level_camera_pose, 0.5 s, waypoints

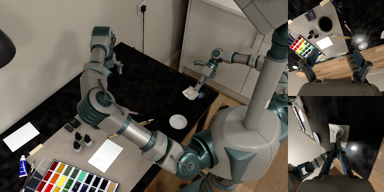R 309 1156 1017, -52 65 -55, 45 76 47, 3. L -151 842 807, 0 100 0, 88 0 47, 96. Camera 1197, 0 77 64, 100 0 0
R577789504448565445545576547003 L462711452500600500588500547096

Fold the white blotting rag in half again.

R577792504444565449549576543013
